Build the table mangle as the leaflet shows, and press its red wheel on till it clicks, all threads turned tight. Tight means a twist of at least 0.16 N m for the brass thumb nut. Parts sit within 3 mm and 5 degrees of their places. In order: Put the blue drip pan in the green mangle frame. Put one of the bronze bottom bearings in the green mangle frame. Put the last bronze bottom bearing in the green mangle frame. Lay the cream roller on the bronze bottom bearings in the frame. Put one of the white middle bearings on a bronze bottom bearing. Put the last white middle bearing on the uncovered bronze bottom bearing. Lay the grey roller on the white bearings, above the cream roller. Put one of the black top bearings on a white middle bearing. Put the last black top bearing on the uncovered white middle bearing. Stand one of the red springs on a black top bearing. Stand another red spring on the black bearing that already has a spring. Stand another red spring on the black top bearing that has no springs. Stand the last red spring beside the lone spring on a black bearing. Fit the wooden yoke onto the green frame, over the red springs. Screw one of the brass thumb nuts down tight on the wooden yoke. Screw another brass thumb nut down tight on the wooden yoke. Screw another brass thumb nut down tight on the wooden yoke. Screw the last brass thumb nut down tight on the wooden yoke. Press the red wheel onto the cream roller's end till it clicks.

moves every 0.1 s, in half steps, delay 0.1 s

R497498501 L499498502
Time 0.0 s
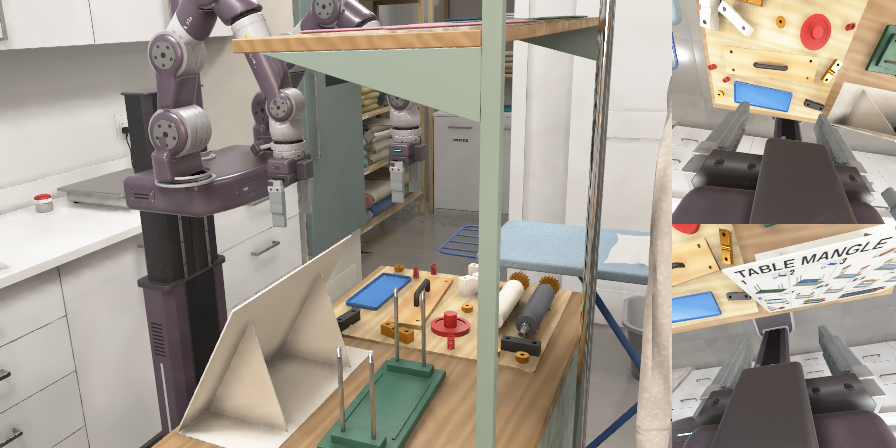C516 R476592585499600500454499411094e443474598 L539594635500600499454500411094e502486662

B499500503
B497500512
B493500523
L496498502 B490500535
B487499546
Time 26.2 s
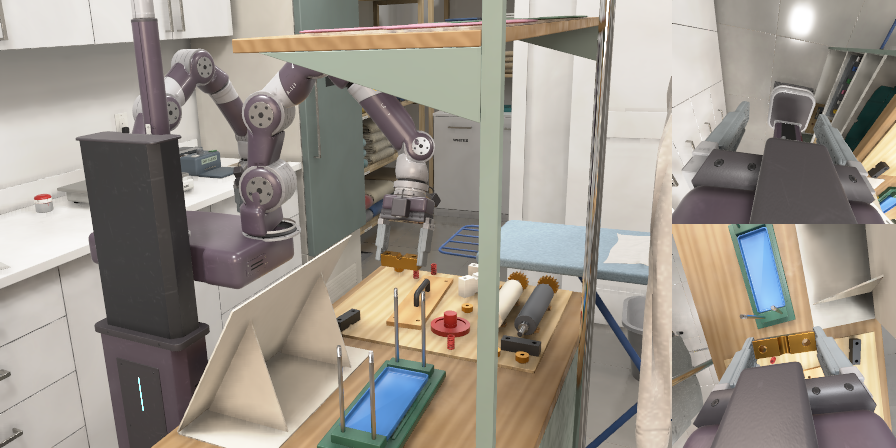C516 R529611566483592464412502547079e493510601 L436626731501600500588500453094e408518694

R504486430497492501500
R503512453497496505500
R499528474499498506500
R497530489
R499522497
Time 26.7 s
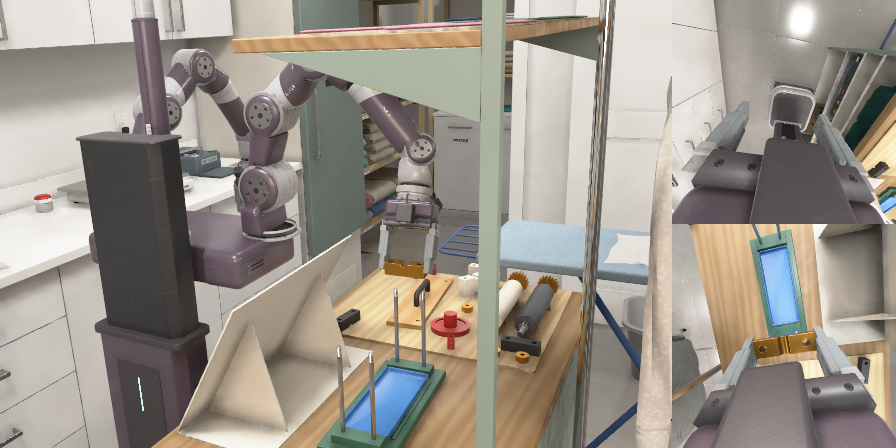C516 R530612553483591463410501543079e494511595 L437626731500600500588500453094e408518694

R497512501
hold
hold
hold
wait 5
R503508495500498500500
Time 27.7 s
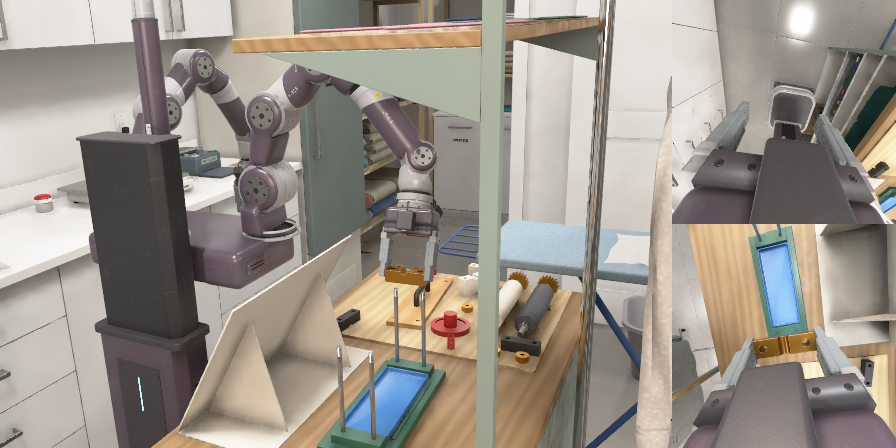C516 R531615553483591463410501543079e496512594 L436626731500600500588500453094e408518694

R506518490
R504522493502498501500
R499520497
R496518500
R496514500
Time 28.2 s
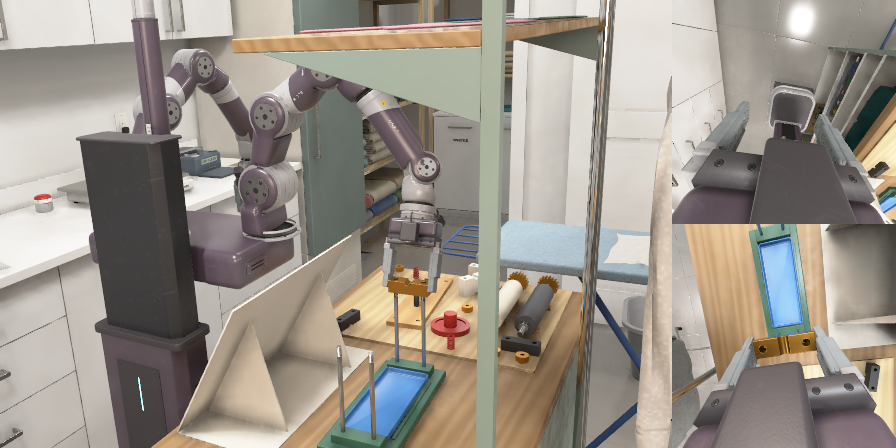C516 R532621552483592463409500541079e499515592 L437626731500600500588500453094e408518694

R497510498
R497506498
R497502501
R500498504
R501496503
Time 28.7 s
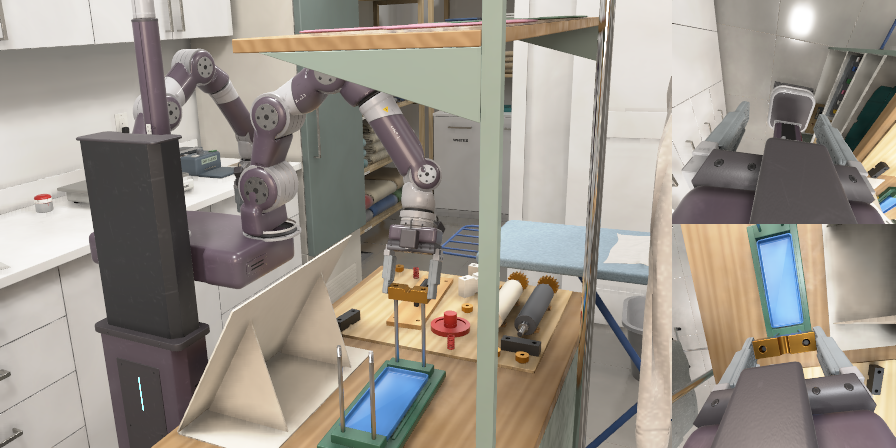C516 R532624552484592463409500541079e501517591 L436626731500600500588500453094e408518694

R501496498
R496496500
R493496500498500499500
R493500500
R498502499
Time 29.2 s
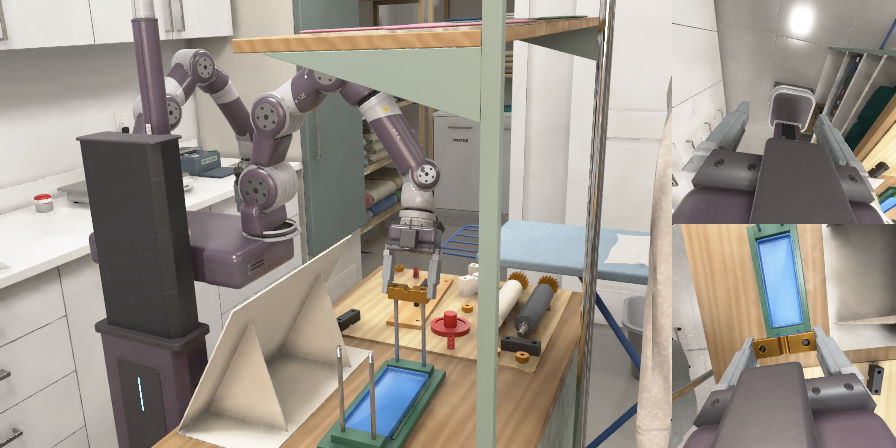C516 R531624552484591463409500541079e501517591 L437626731500600500588500453094e408518694

hold
hold
hold
hold
R497516501
R497538501
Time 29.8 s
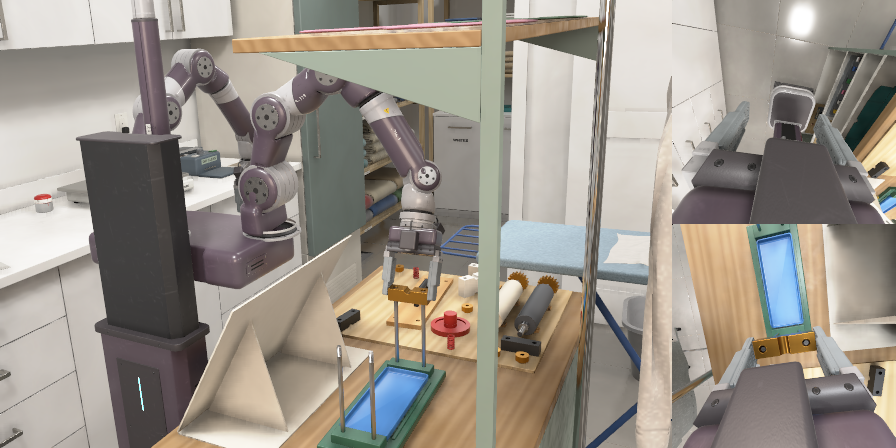C516 R532625552484591463409500541079e501517591 L436626731501600500588500453094e408518694

R498556499
R498568499
R497576501
R497576501
R497568501e534552486
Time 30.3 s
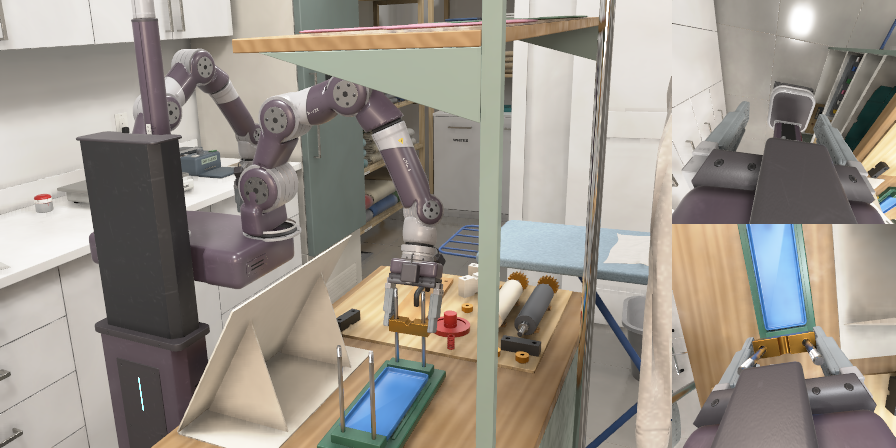C516 R532643552483591463409500541079e510528588 L437626731501600500588500453094e408518694

R497558501e531548488
R498544499e522536490
R497528501
R497516501
R497512501
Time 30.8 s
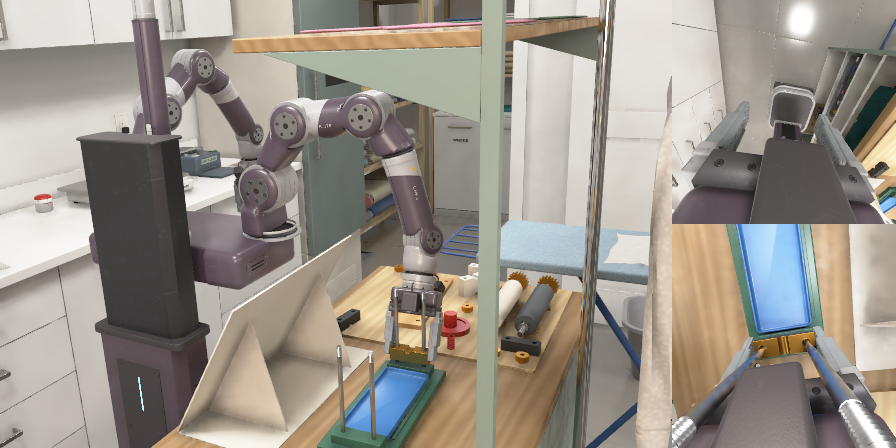C516 R532657552484592463409500541079e517539585 L437626731501600500588500453094e408518694

R498506499
R498500499
hold
hold
R498498499500500500510
hold
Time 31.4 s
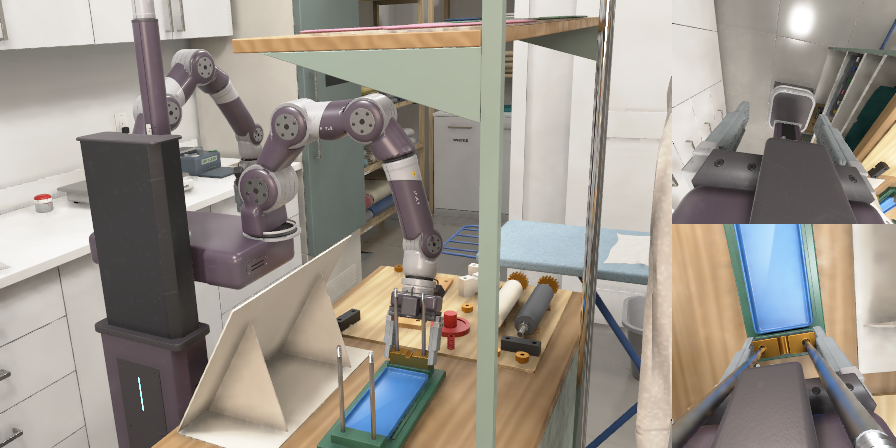C516 R532658552484592463409500541079e517541584 L436626731500600500588500453094e408518694

hold
hold
R497496501
R500480507
R504462516
R507452523498498499500
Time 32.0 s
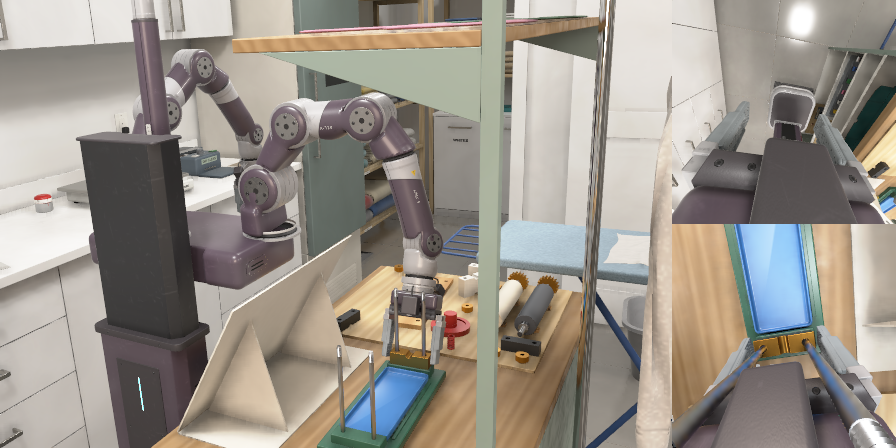C516 R532657553484592463409500541089e517539585 L436626731500600500588500453094e408518694

R514450532498492499500
R527456551499480497500
R543464572501466498500
R559474592500450500500
R570482605499440502500
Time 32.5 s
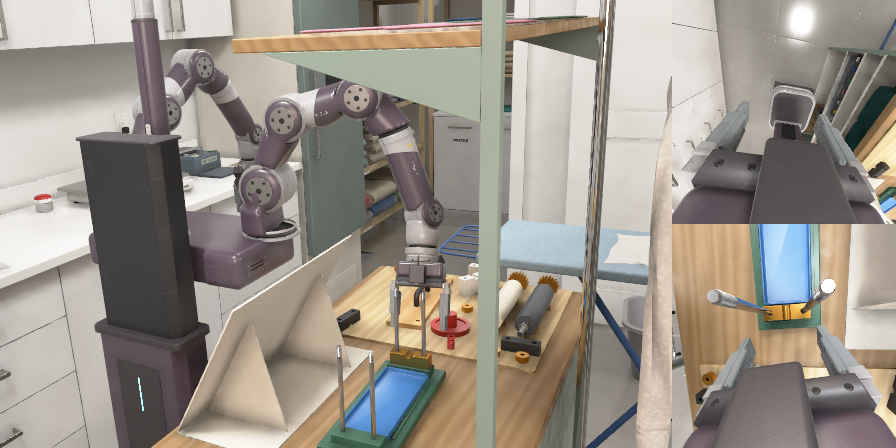C516 R539645564491591460404502527089e514530595 L436626731500600500588500453094e408518694

R573486611497436501500
R573488611498434499500
R576492611500438500500
R576494611501442498500
R577496614501444498500
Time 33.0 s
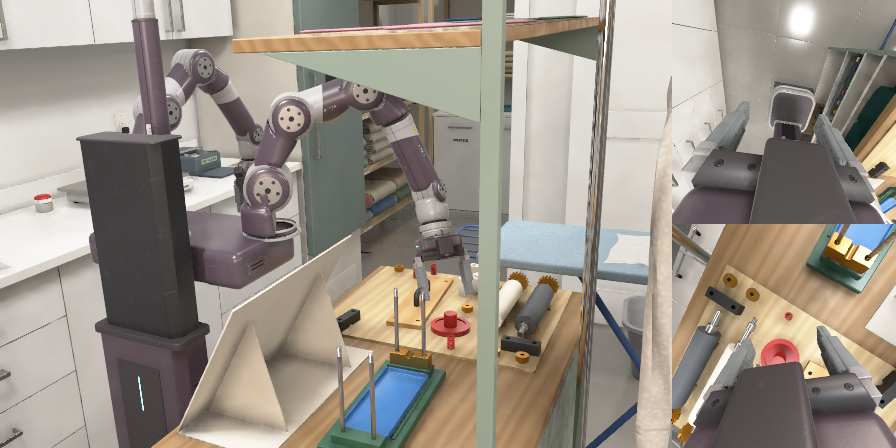C516 R559641594514590459405501470089e515529614 L436626731500600500588500453094e408518694

R578498615501448498500
R577502614503452499500
R577506614503452499500
R574512610503454499500
R569522607503454499500
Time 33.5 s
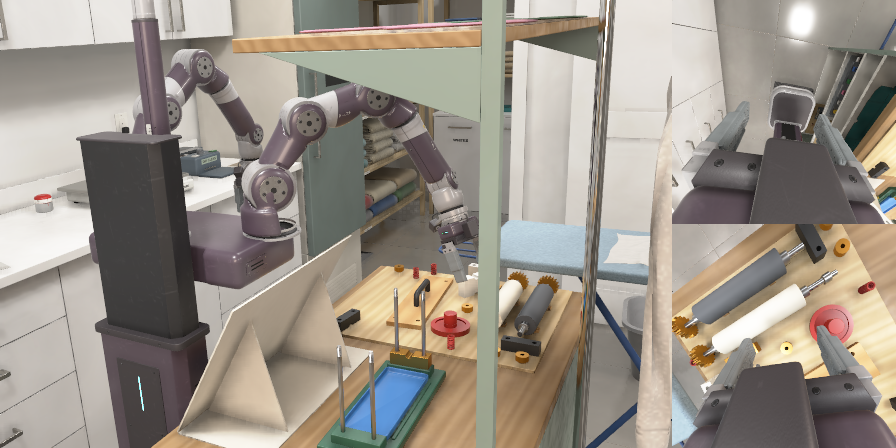C516 R580642624530590470428501430089e520535628 L436626731501600500588500453094e408518693

R558530591501460498500
R542536567499470497500
R525538540500482500500
R510536518500490500500
R501530505
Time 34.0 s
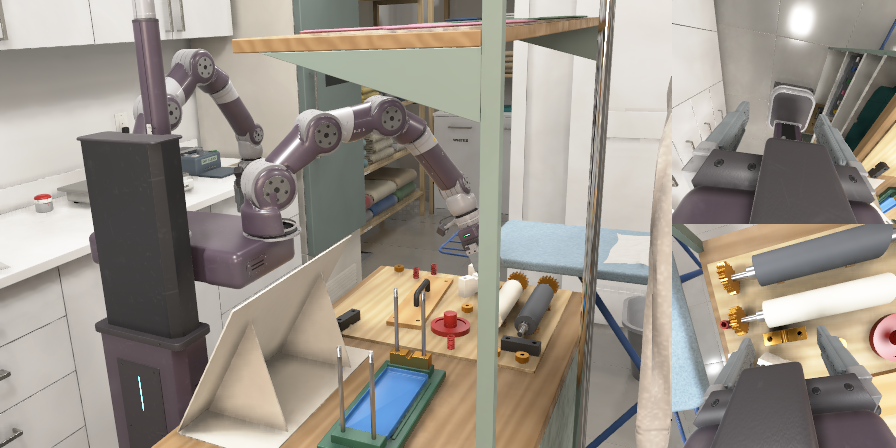C516 R593650645537591480453500412089e527548637 L437626731501600500588500453094e408518693

R499522502
R498516499
R498510499
hold
R498500499
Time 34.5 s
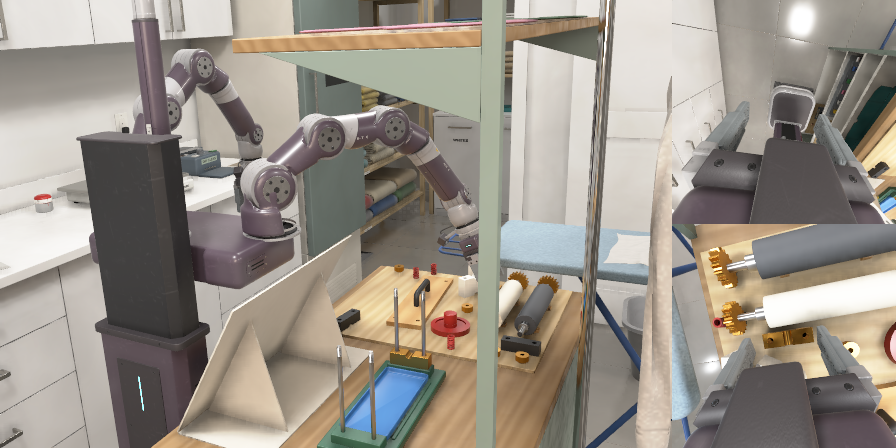C516 R594657645538591481454500411089e528553638 L436626731501600500588500453094e408518693

hold
hold
hold
R499508497
R501520494
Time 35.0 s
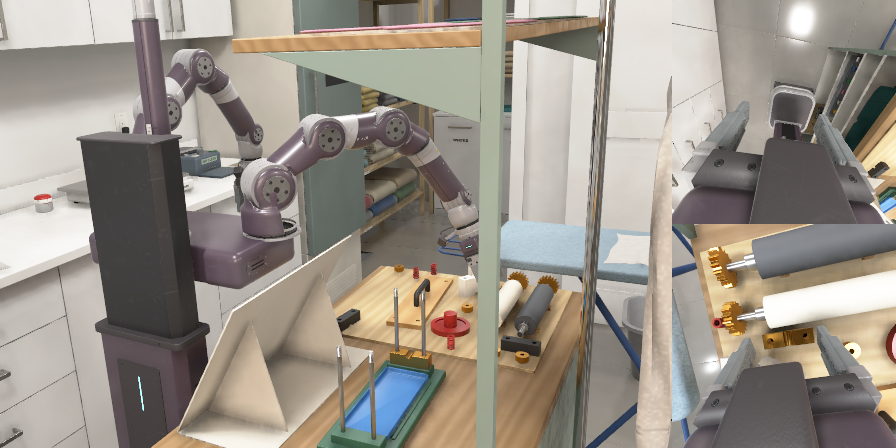C516 R594657645538591481454500411089e528554638 L436626731500600500588500453094e408518693

R499528495
R499528497
R498522499
R497514498
R494510499e507506504 Le502504501
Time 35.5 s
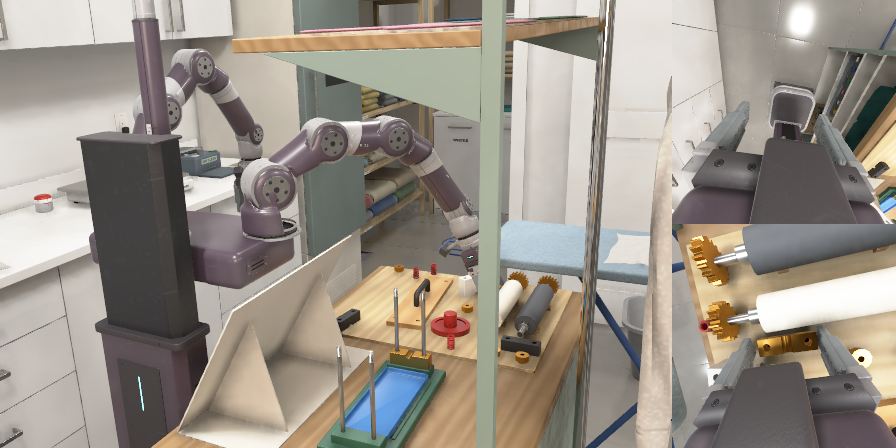C516 R595664645538591481454501411089e530559638 L436626731501600500588500453094e408518693

R496508500499500502460
R497504501498500499460
R498502499498500499460
R498502499500500500490
R498502499499500502490
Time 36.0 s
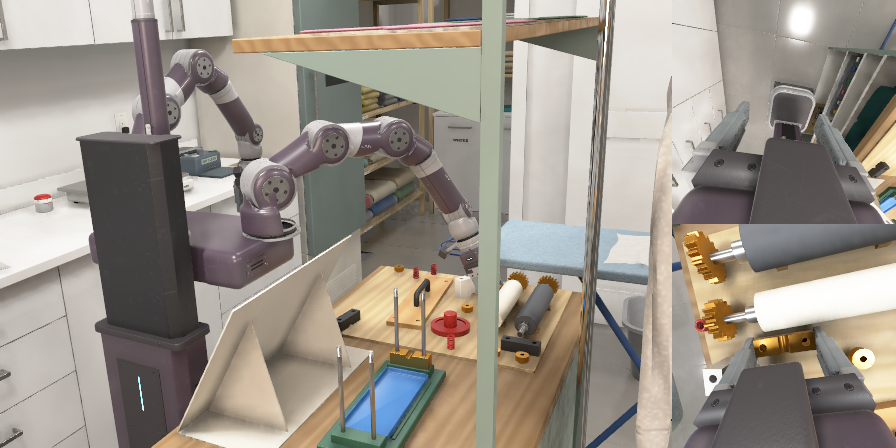C516 R594665645538591481454501411079e531560638 L436626731501600500588500453094e408518693

R498502499500500500490
hold
hold
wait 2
R498480499
R498460499
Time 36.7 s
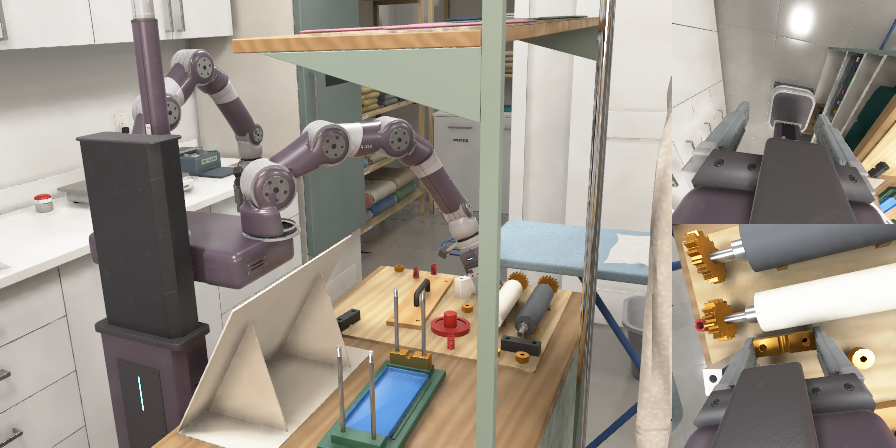C516 R594665645538591481454501411079e531560638 L436626731501600500588500453094e408518693

R498440499
R495430497
R490428489500502500500
R483430474499504502500
R469432446498510503500
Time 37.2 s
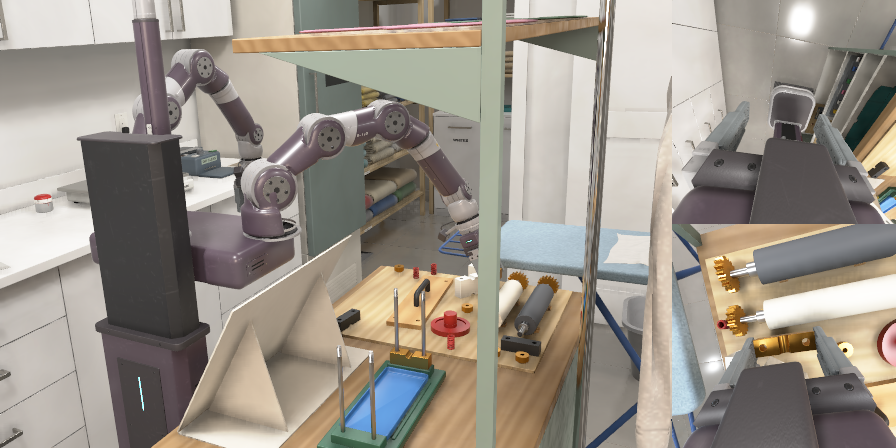C516 R593652644538591481454501411079e527548637 L436626731500600500588500453094e408518693

R454434421499514506500
R441436404499518506500
R436442396499522506500
R434444393499524506500
R434448393499526506500
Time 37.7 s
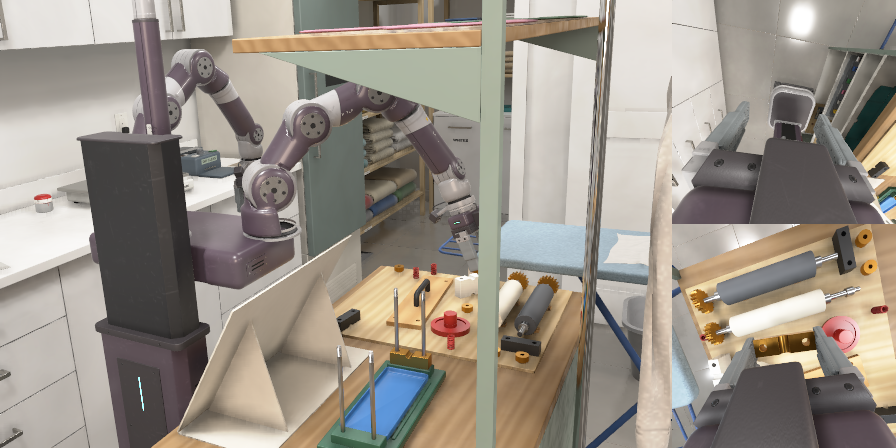C516 R581635623531592476442498418079e519530625 L436626731500600500588500453094e408518693

R434450393500528504500
R431452389499530502500
R431452389500532500500
R431454389500536500500
R431456389500536500500
